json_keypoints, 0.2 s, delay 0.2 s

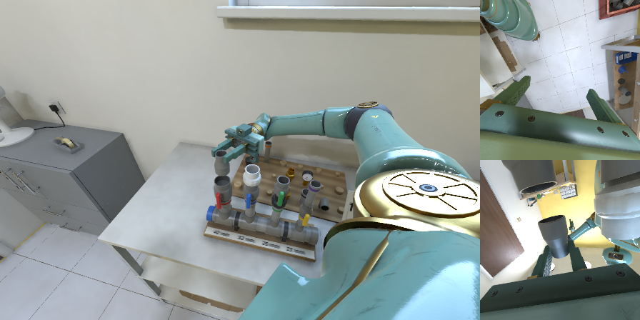R 410 -305 335, -10 99 5, -100 -10 1, 31. L 212 580 529, 0 0 -100, 0 100 0, 110. Base. Head -46 40. Camera 106 -61 642, 53 -55 -64, -72 -70 0
{"right": {"points": [421.4, -424.1, 328.7, 434.9, -302.3, 334.4, 384.2, -307.3, 335.0]}, "left": {"points": [212.1, 579.8, 649.2, 211.8, 644.8, 529.3, 211.8, 514.8, 529.2]}, "base": [0.0, 0.0, 0.000], "head": [-0.800, 0.698]}

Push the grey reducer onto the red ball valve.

{"right": {"points": [421.4, -423.4, 298.8, 420.0, -303.2, 305.1, 400.1, -305.1, 305.3]}, "left": {"points": [212.9, 579.8, 649.1, 212.5, 644.9, 529.1, 212.5, 514.9, 529.0]}}
